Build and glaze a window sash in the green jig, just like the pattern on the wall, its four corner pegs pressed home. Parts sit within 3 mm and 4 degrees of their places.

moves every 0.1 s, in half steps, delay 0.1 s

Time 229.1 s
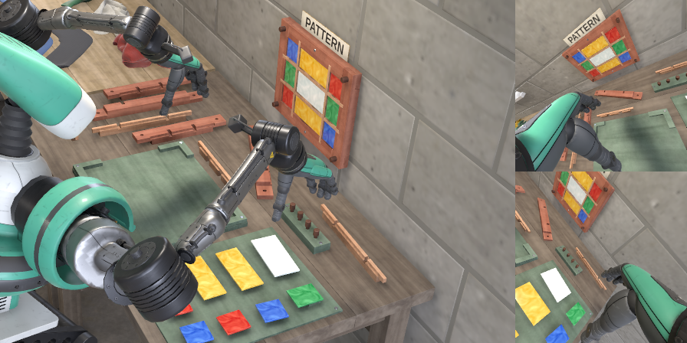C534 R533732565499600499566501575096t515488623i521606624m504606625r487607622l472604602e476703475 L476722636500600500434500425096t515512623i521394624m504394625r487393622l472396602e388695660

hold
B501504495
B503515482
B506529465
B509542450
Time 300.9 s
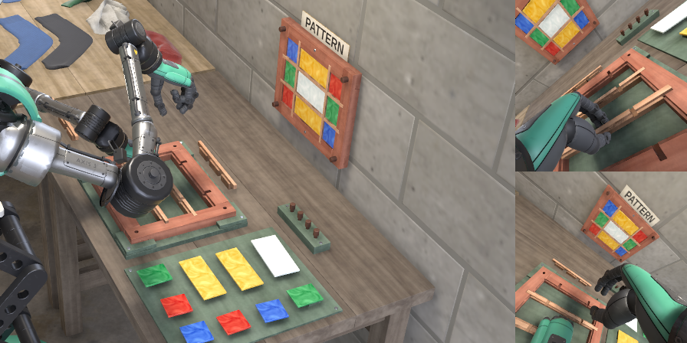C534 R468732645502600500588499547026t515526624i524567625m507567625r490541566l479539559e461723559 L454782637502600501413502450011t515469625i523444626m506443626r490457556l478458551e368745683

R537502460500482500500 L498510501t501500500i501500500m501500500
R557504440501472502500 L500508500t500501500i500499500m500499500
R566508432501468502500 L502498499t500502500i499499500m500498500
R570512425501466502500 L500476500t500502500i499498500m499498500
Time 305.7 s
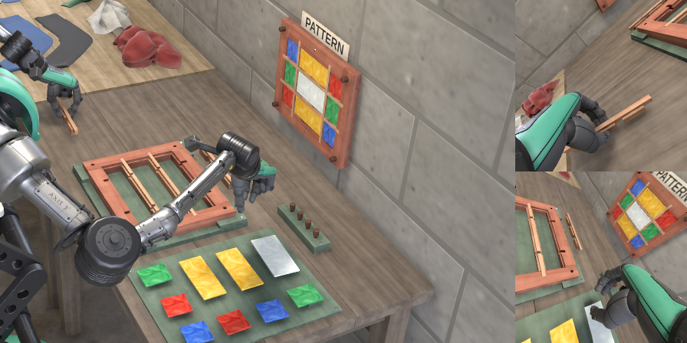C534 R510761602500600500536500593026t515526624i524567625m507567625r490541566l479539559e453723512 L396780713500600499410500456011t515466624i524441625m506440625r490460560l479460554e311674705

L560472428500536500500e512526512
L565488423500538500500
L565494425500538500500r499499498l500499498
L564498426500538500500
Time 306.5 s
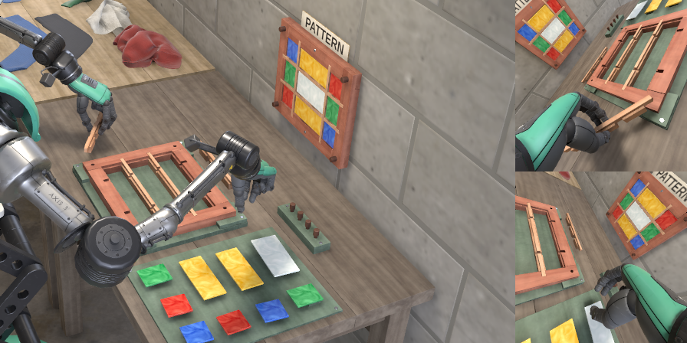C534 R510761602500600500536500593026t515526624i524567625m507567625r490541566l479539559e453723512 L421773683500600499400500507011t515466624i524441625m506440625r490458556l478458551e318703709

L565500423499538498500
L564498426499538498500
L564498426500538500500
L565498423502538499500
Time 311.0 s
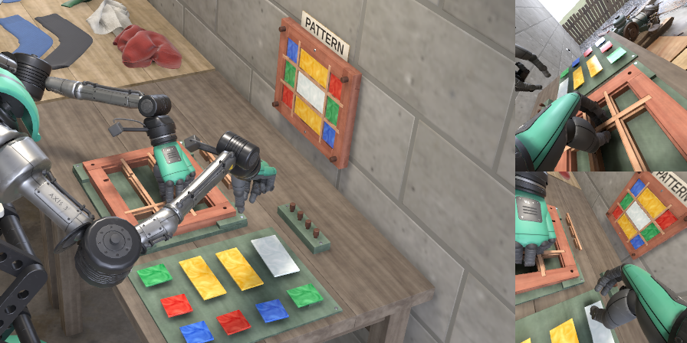C534 R510761601500600500536500593026t515526624i524567625m507567625r490541566l479539559e453723512 L468784626500600498450502587013t515468625i524440626m507440626r490457556l478459551e381739681

L500476500t500502500i500498500m500498500
L502454504500496500500t500502500i500497500m500497500
L510454517500484500500t500507500i500492500m500492500r500502504l500501503e502484519
L516470532500470500500t500508500i500491500m500492500e495486519
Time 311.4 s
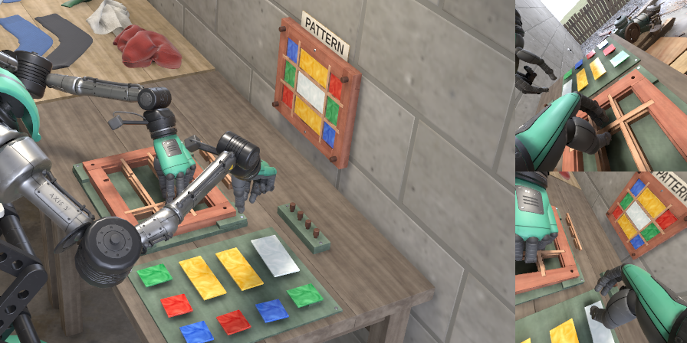C534 R510761601499600500536500593026t515526624i524567625m507567625r490541566l479539559e453723512 L469778626500600498448502585018t515470625i524437626m507437626r490457556l478459551e382738682

L520486541500464500500r500502507l501502506e489494514
L520494541500462500500r500500504l500501504
L520500541500462500500r500500504l500500502
L522500540502462499500r500500502l500500502
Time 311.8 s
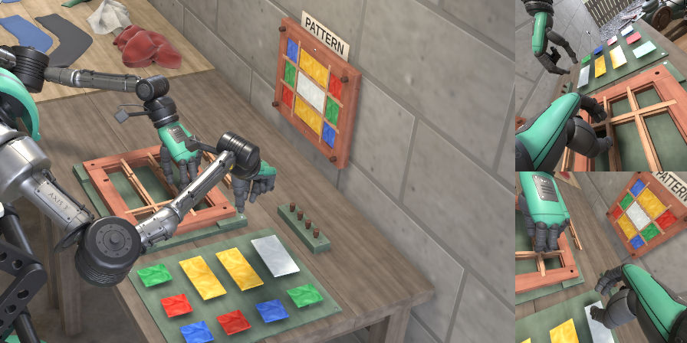C534 R510761601500600500536500593026t515526624i524567625m507567625r490541566l479539559e453723512 L473775635500600498427502569033t515477625i524429626m507429626r490459562l478461557e380736686

L522500540502462499500r500500502l501501503
L522500540500460500500r500500502
L520498541500460500500
L520498541502462499500r500501501
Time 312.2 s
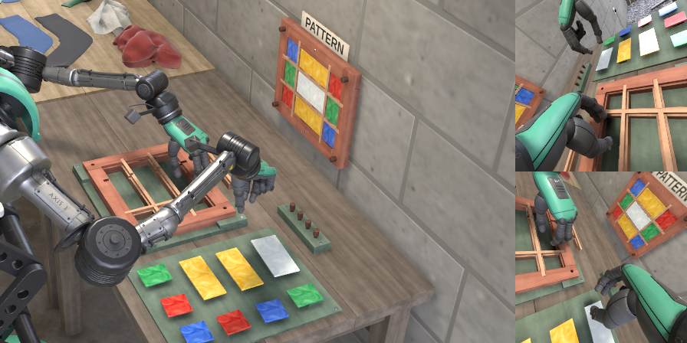C534 R510761601499600500536500593026t515526624i524567625m507567625r490541566l479539559e453723512 L478775643501600498411501545034t515478625i524429626m507429626r490459565l479461559e379736686

L520500541503462501500
L522500540501462502500
L522498540500462500500
L522498540502462499500
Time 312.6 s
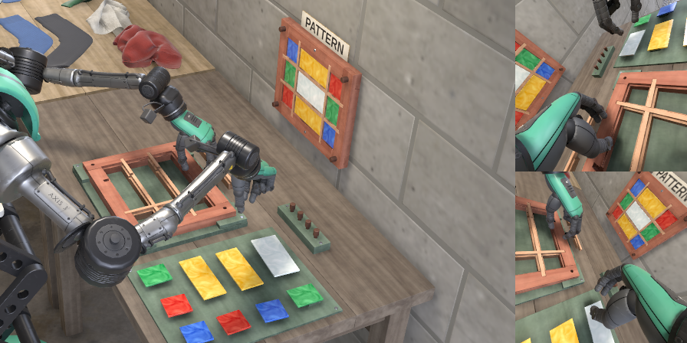C534 R510761601500600500536500593026t515526624i524567625m507567625r490541566l479539559e453723512 L483775652500600499402500519034t515478625i524429626m507429626r490460566l479461560e379737685

L520500541502462499500
L522500540500462500500
L522500540500462500500
L522498540502462499500
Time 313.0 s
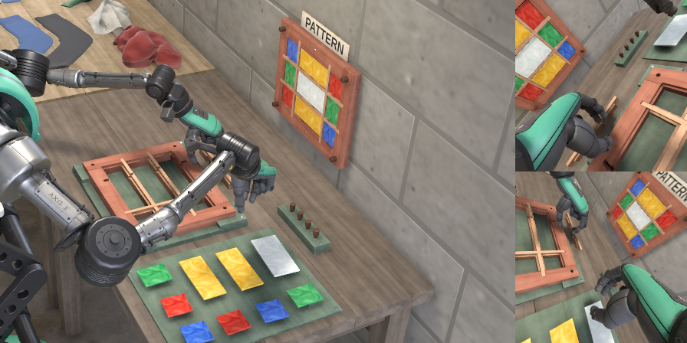C534 R510761601500600500536500593026t515526624i524567625m507567625r490541566l479539559e453723512 L487775661500600498400500491034t515478625i524429626m507429626r490460566l479461560e381737683

L520500541503462501500
L520504539501462502500
L518516536500466500500
L515530528502472499500
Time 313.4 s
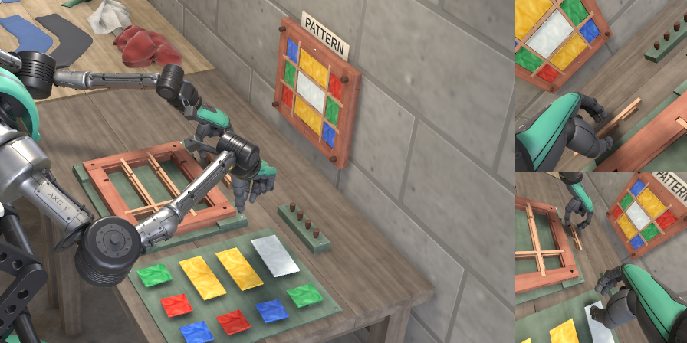C534 R510761601500600500536500593026t515526624i524567625m507567625r490541566l479539559e453723512 L492776669500600499407499464034t515478625i524429626m507429626r490460566l479461560e385736680

L509524516502484499500
hold
L500500500
hold
L498504501t500495500i500505500m500504500
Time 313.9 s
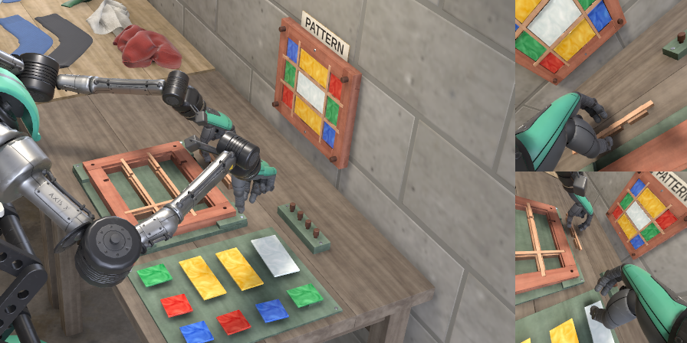C534 R510761601500600500536500593026t515526624i524567625m507567625r490541566l479539559e453723512 L494780672500600499411500455034t515478625i524429626m507429626r490460566l479461560e387736678

L500524500t500493500i500507500m500506500
L500544500i500507500m500506500
L500536500t500494499i500507499m500506499
Lt500495500i500507500m500506500
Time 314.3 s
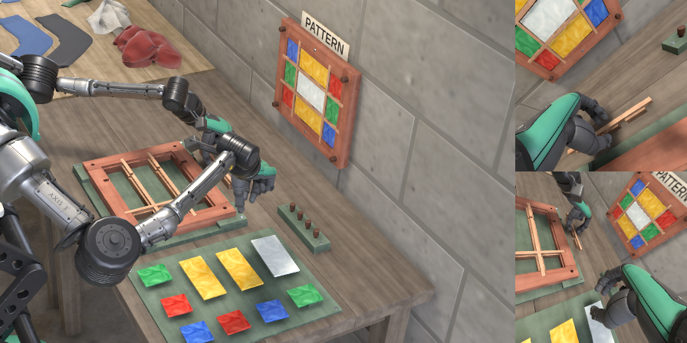C534 R510761601500600500536500593026t515526624i524567625m507567625r490541566l479539559e453723512 L494785672500600500411500455022t515472625i524435626m507435626r490460566l479461560e387738676

Lt500495500i500506500m500506500
Lt500498500i499501500m500505500
Lt500498499i499503499m500501499
Lt501490497i499506498m499503498r500500499l500499499
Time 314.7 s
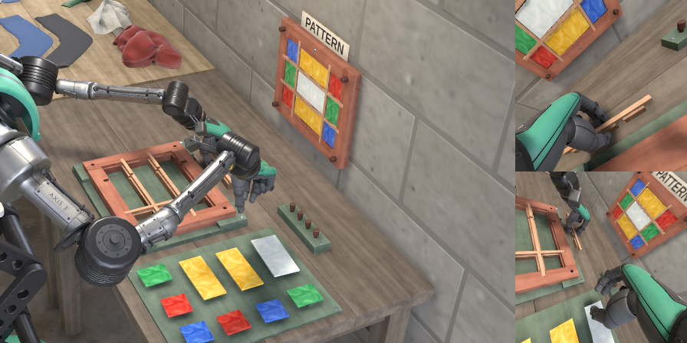C534 R510761601500600500536500593026t515526624i524567625m507567625r490541566l479539559e453723512 L494787673500600500411500455014t515469625i524441626m507440626r490460566l479461560e387738676

Lt502483495i499509497m499506497r500500497l501500498
Lt502479493i498510496m499509496l501500497
Lr500500497l501500497
L500496500m500509496r500500497
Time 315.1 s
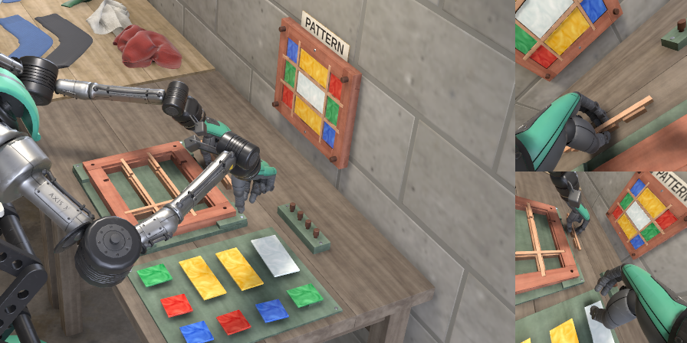C534 R510761601499600500536500593026t515526624i524567625m507567625r490541566l479539559e453723512 L494787673500600500411500455011t515467624i524442626m506441625r490460564l479461558e387738676

L499482498i498510497r500500497l500500497e500494511
L497464499500502500500r500500497
L487450495500512500500
L476444491500524500500r500499497l500499498
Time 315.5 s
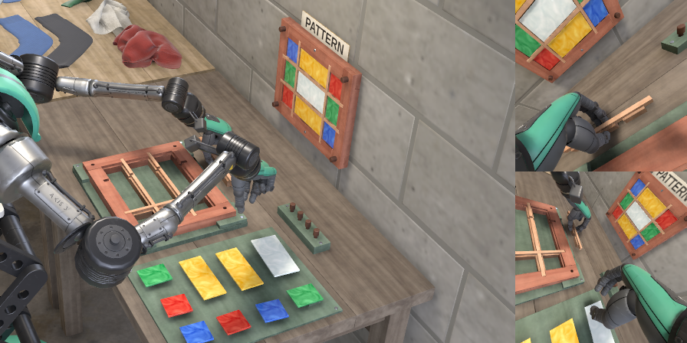C534 R510761601499600500536500593026t515526624i524567625m507567625r490541566l479539559e453723512 L494783672500600500411500455011t514467624i524441626m507441625r490460560l479461554e387737678

L468456488500532500500
L466472487500536500500
L467486484500538500500
L467494484501538502500r499499499l500499499
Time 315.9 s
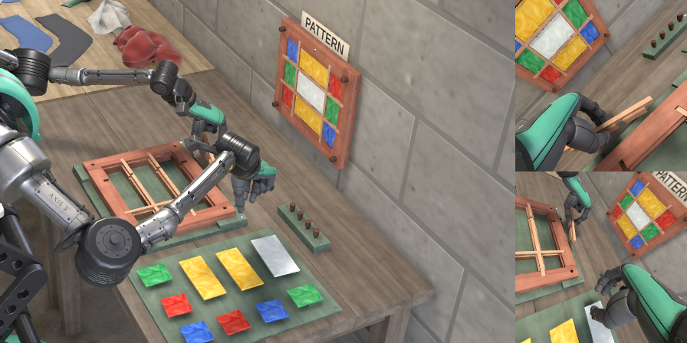C534 R510761601500600500536500593026t515526624i524567625m507567625r490541566l479539559e453723512 L488774670501600500403501475011t514467624i523442626m507441625r491459557l479460552e381737684

L467500484499538503500
L466500487498536501500
L466498487498536501500r500498499l500499499
L465500485498538501500
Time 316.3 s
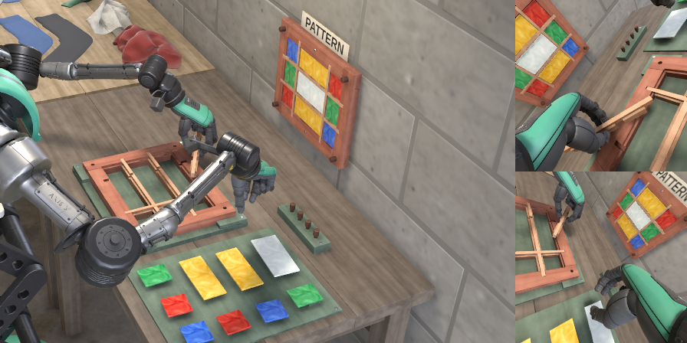C534 R510761601499600500536500593026t515526624i524567625m507567625r490541566l479539559e453723512 L481773667500600500400500502011t514467624i523442626m507441625r490459557l478459551e375736689

L467500484500538500500
L468500486500536500500
L468500486498536501500
L465500485498536501500
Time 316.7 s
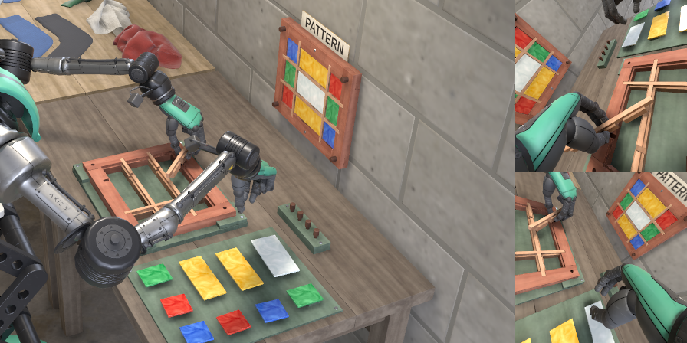C534 R510761601499600500536500593026t515526624i524567625m507567625r490541566l479539559e453723512 L473773664501600500404500529011t514467624i523442626m507441625r490457556l478458551e369735693

L466498487500536500500
L468500486500538500500
L467500484499538503500
L467500484499536503500
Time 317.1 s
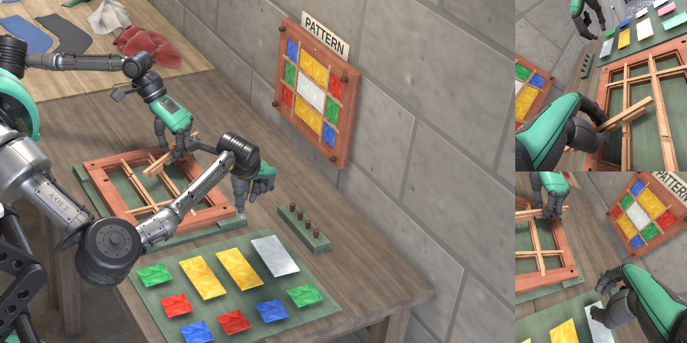C534 R510761601500600500536500593026t515526624i524567625m507567625r490541566l479539559e453723512 L466773661501600500415501553011t514467624i523442626m507441625r490457556l478458551e366734696

L468498486500536500500e491488510
L465500485498536501500
L466498487498536501500
L468504486498536501500
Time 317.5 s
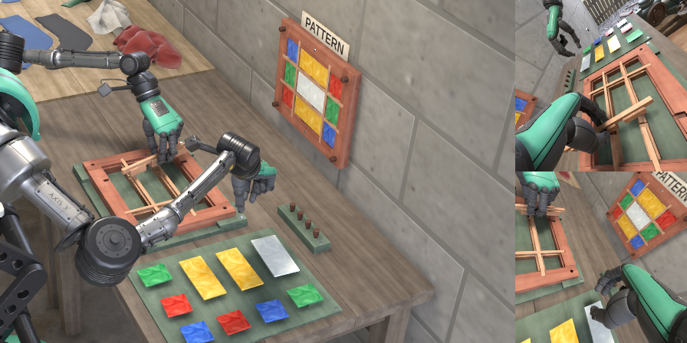C534 R510760601500600500536500593026t515526624i524567625m507567625r490541566l479539559e453723512 L459773658500600500433501574011t514467624i523442626m507441625r490457556l478458551e364732698

L473514488500530500500
L480524489501524502500
L489520494
hold
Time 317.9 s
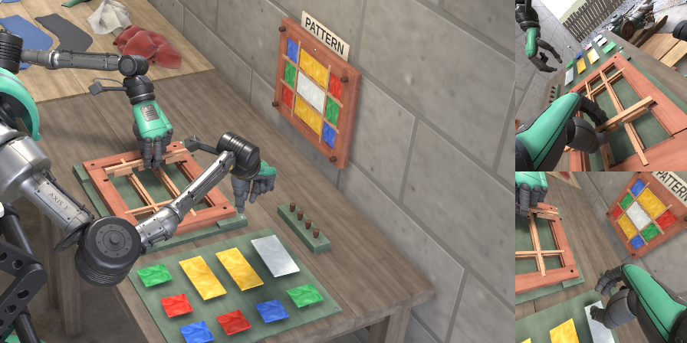C534 R510761601499600500536500593026t515526624i524567625m507567625r490541566l479539559e453723512 L453776655500600500451500587011t514467624i523442626m507441625r490457556l478458551e363733698

hold
L500498500500500500500
hold
L500500500496496500500
L500504500494492501500
